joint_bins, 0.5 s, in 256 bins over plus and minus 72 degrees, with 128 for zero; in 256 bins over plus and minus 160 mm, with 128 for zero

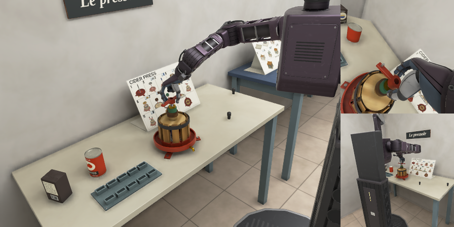R joints 80 23 -95 104 41 -80 88, 521 11 214, 1 1 -100, 100 0 1, 42, tips 12 12 104, 20 67 106, 6 67 105, -8 34 56, -18 33 49. Torso joints 667. Base. Camera 8 852 670, 47 -75 -47, -87 -49 -8

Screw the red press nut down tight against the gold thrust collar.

139 125 108 138 109 127 153 255 128 119 127 128 138 127 128 138 128 128 128 128 128 128 128 128 128 128 128
